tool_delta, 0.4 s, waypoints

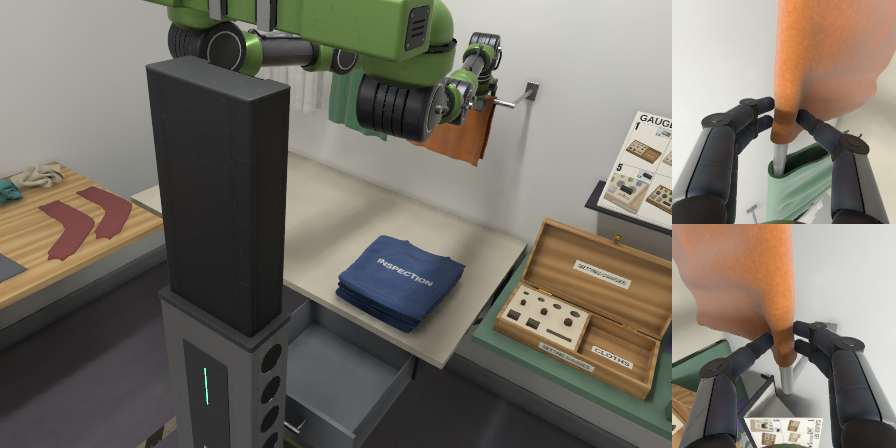R 519 487 1578, 47 53 70, 30 -85 44, 19, tips 0 -20 145, 12 16 147, -12 17 147. L 343 490 1707, 47 53 71, -30 85 -44, 22, tips 0 21 145, 12 -18 147, -12 -19 147. Base. Camera 1854, 4 53 84, 100 -8 0

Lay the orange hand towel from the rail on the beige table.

R499499498500500500485t500509497i500490496m500491497 L500501495500500500485t500490497i500510497m500510496 B500500500
